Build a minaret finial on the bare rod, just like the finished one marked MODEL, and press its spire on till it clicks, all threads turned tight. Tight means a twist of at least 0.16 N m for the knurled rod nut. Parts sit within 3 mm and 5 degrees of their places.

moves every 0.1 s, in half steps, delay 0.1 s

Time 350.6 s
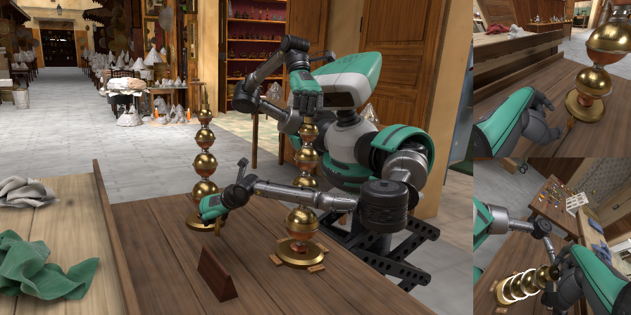C517 R549543482498600500531501405019t517523607i517571607m507543569r490541560l478540555e509539569 L486620500506582557599500490021t515479625i515428625m506457574r490460566l479461560e580576425

R503500497500398500500r500500502l500500502e518516436
R501500499500412500500r500500502l501499502e524496450
R503498500500432500500l501500501e525482466 Le500496500
R503500500500462500500r500500502l501500501
R500500500500486500500l500500501
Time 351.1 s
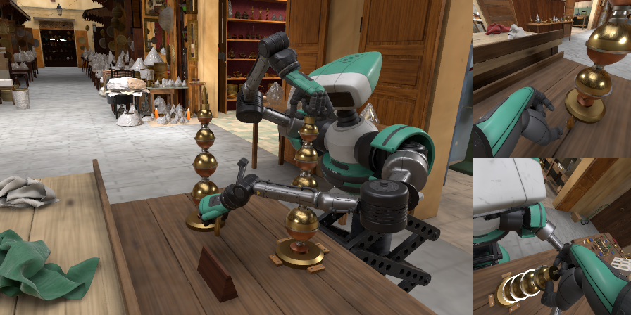C517 R550543482499600500593501463019t517523607i517571607m507543574r490541565l479539559e514543554 L486621500506582557599500490021t515479625i515428625m506457574r490460566l479461560e580576425

hold
hold
R501500501501504501500t500503500i500497500
R500500500501506501500t500505500i500495500
R500500500500512500500e496492513
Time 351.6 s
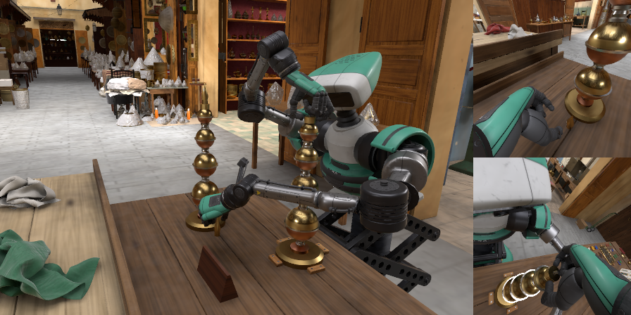C517 R550543482499600500593502464016t517525607i517569607m507543574r490541566l479539560e514543554 L486621500506582557599500490021t515479625i515428625m506457574r490460566l479461560e580576425

R500498500500524500500i501495500
R500498503500554500500t499499499i500499499
R500500503500584500500t500501498i500497498m500500498r500500498l500500498
R500500503500600500500t501504498i501495498m500500497r500500497l501500497e489460582
R500498503499604501500t501505498m500500497
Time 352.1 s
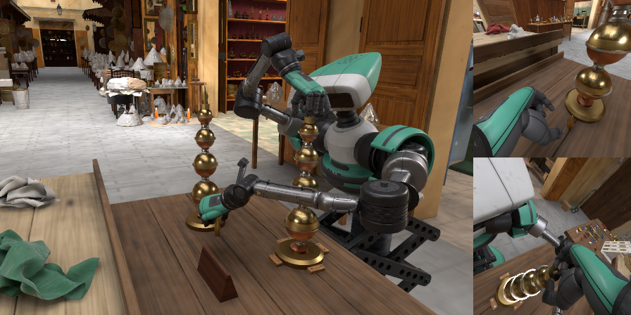C517 R550544482499600501573502432014t516526606i517567607m507543574r490541566l478539559e511540563 L486621500506582557599500490021t515479625i515428625m506457574r490460566l479461560e580576425

R500498503499604501500t501506498i501494498m500500497r500500497l501501497
R500500503500604500500i501493498m500500497r500500497
R501500504500604500500t501505499m500500497r500500497l500500498
R501500504499604501500m500500497r500500497l500500498e540450497
R501500504499604501500m500500497l500500498e532472462
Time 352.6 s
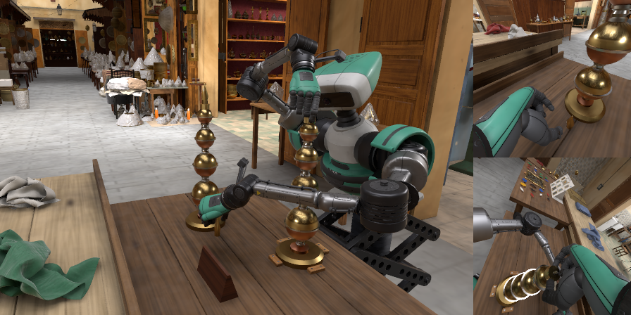C517 R549544482499600501477501403013t517527606i518567608m507543568r490540561l479540555e518523577 L486621500506582557599500490021t515479625i515428625m506457574r490460566l479461560e580576425

R503500503500604500500i501493497m500500497r500501497l500501498
R501500501501606501500
R503500503503602503500m500501498r500501498l500501498
R504500501501586501500
R503500503500566500500
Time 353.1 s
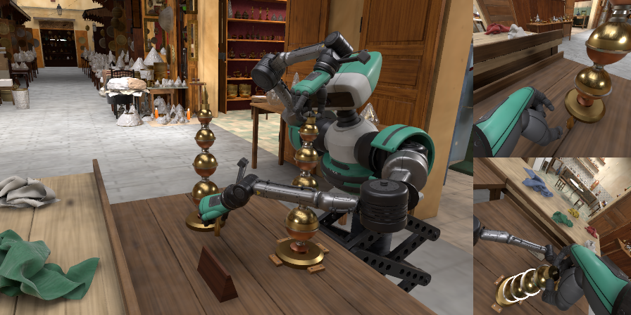C517 R549544483499600500411500454013t518527606i518566608m507544564r490541557l479541552e530514567 L486621500506582557599500490021t515479625i515428625m506457574r490460566l479461560e580576425

R503498503501538501500m500501499r499501499l500501499
R501498501501514501500
hold
hold
R503498500500494500500t500503499i500497499
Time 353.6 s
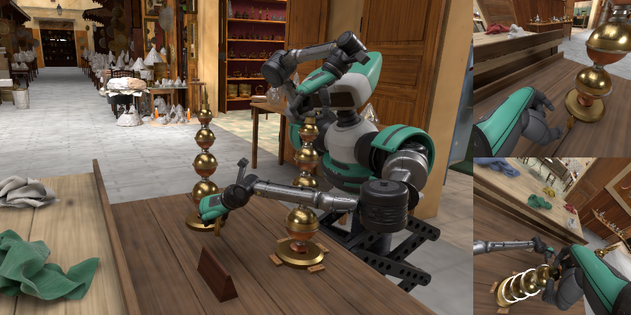C517 R549543483499600500401499484014t518527606i518566608m507545563r490542556l478542551e536512562 L486621500506582557599500490021t515479625i515428625m506457574r490460566l479461560e580576425

R503498500500484500500t499500500i500500501
R501498501500450500500t500499500i500501500e466510531
R500500500500416500500t500498500i500502499
R499500501499398499500t500497500i500502499
R499500501499394499500e424558543
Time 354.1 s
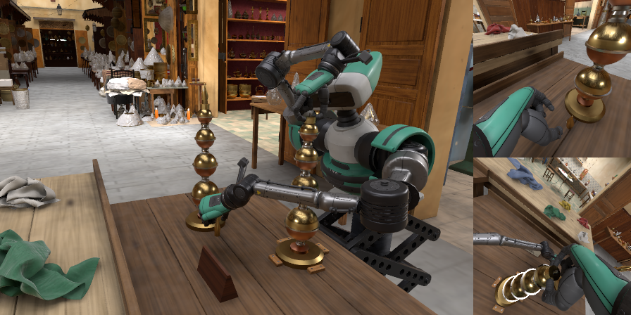C517 R549543483499600501413499451016t518526606i517569608m507545563r490542556l478542551e529515567 L486620500506582557599500490021t515479625i515428625m506457574r490460566l479461560e580576425

R499498499499394499500i500501500
R500498497499396499500m500500501r500500501l500499501
R500500497499396499500m500499505r500500503l500498504e449572498
R500500500499394499500m500500506r500499503l500499503
R500498500499394499500t499500500m500500506r500498507l501499505
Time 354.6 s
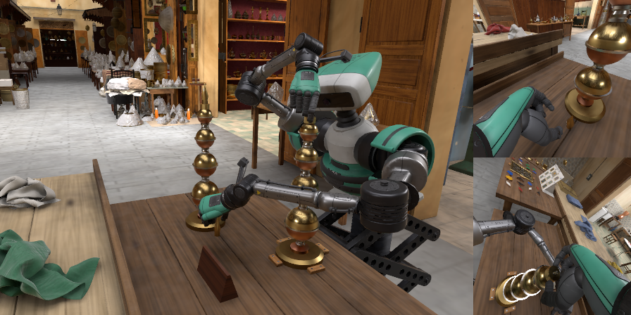C517 R549543482499600501492501400019t518524606i517570608m507545565r490542557l478541552e512532572 L486621500506582557599500490021t515479625i515428625m506457574r490460566l479461560e580576425

R500500497500396500500m500500506
R501500496500396500500m500499505r500500504l500500503e504542436
R503500497501396499500r500500502l500500502e518520436
R503500500500410500500r500500502e524496447
R503500500500432500500e525482466 Le500498500
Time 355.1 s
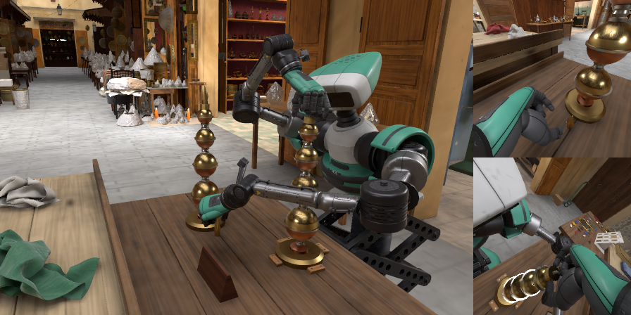C517 R550543482499600500583501444018t517524606i517570608m507544574r490540565l478540558e512544556 L486621500506582557599500490021t515479625i515428625m506457574r490460566l479461560e580576425

R501498501500462500500l501500501
R500500500
hold
Rl500499501
Rt500503500i500497500
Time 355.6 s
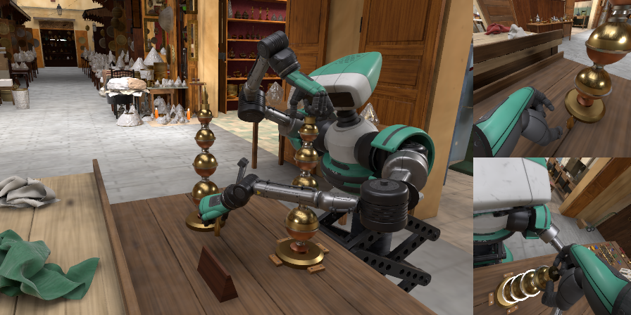C517 R550543482499600500594501465018t517524606i517570608m507544574r490540566l479540559e514543554 L486621500506582557599500490021t515479625i515428625m506457574r490460566l479461560e580576425

Rt501505500i501495500
R499500501500504503500
R499500501500512503500t500498500i500495500
R501500501500524500500t500499499i500498499
R500500503500554500500t500501499i500497499m500500497r500500497l501501498e482486550
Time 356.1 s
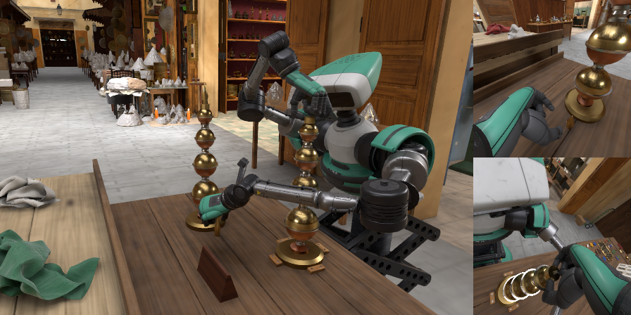C517 R550543482498600501591502459014t517526607i517566608m507544574r490540566l478539560e514542554 L486621500506582557599500490021t515479625i515428625m506457574r490460566l479461560e580576425

R497500503500586500500
R497498503500600500500t500503499i500497499m500500497r500500497l501500497
R499500501499604499500m500500497r500500497l500500498e502452578
R499500501497604500500m500500497l500500498
R500500503499604501500m500500497r500501497l500500498
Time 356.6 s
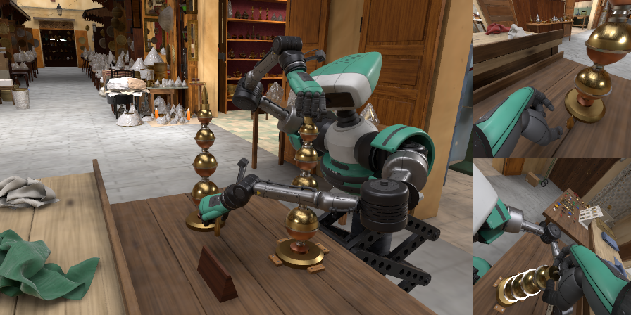C517 R549544482499600501533502406013t517527606i517566608m507544569r490540562l479540556e511535571 L486621500506582557599500490021t515479625i515428625m506457574r490460566l479461560e580576425

R500500503500604500500l500501498
R500500503500604500500m500500498e540450497
R500500503500604500500r500501499l500501499e532472462
R500500503501604501500
R500500503501604501500
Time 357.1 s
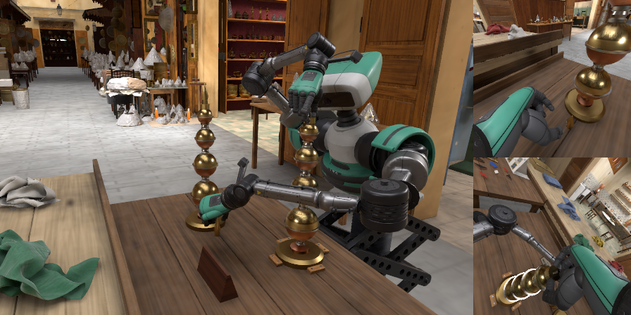C517 R549544482500600501442501418013t517527606i517567608m507544566r490541559l478541554e520522574 L486621500506582557599500490021t515479625i515428625m506457574r490460566l479461560e580576425

R503498503500600503500
R504500499500586503500
R504500496501566501500
R503500497501538501500
R501500499500514500500
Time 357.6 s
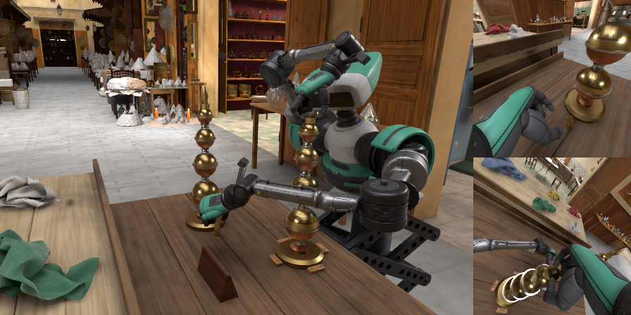C517 R549544483499600500402499481013t516527606i517566608m507544566r490542559l478541554e535512563 L486621500506582557599500490021t515479625i515428625m506457574r490460566l479461560e580576425

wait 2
Rt502501500
hold
R501500501500498500500t501501500i500498500
R501498499501494501500t499500500i500499500
R501498499503474500500t499499500i500501500
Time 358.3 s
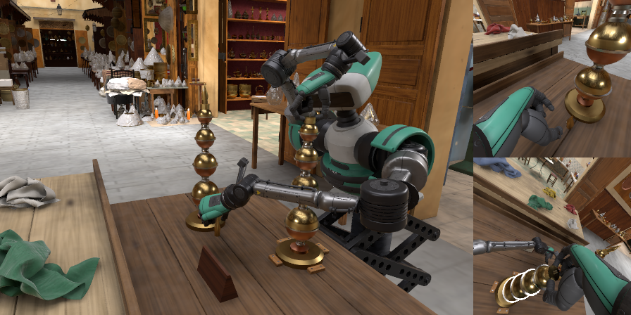C517 R549543483499600500402499482013t516527606i517566608m507544566r490542559l478541554e536512562 L486621500506582557599500490021t515479625i515428625m506457574r490460566l479461560e580576425

R500500500501442499500t500498500i500502500
R499500501499418499500t500497499i500502499e440528544
R499500501497412500500i500502500
R500498500500412500500i500502500
R499498499500410500500i500501500e441554526
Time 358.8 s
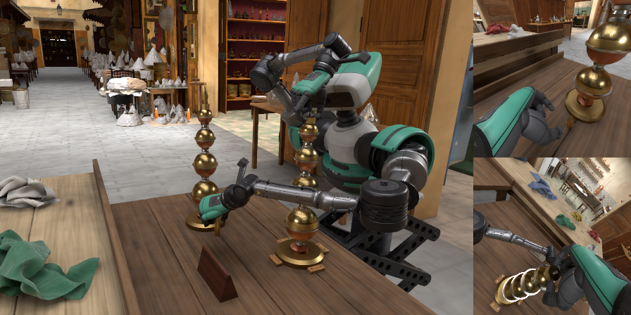C517 R549544483499600501430500429018t515524606i517570608m507544566r490542559l478541554e522520571 L486621500506582557599500490021t515479625i515428625m506457574r490460566l479461560e580576425

R499500499499410499500m500500503r500500502l500500502
R500500500499412499500t501500501m500500505l500499504
R499500499499420499500m500500506
R499500499500432500500m500500505r500500502l501499503e474546489
R500500500500454500500l501499502
